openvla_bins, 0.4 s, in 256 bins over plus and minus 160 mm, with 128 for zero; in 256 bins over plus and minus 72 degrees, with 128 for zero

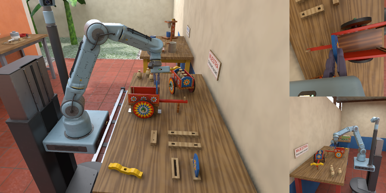R 64 -78 1025, 4 100 6, -99 3 11, 6. Base. Camera 637, -1 -87 -50

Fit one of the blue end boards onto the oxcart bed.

131 147 139 128 125 132 0 128 128 128
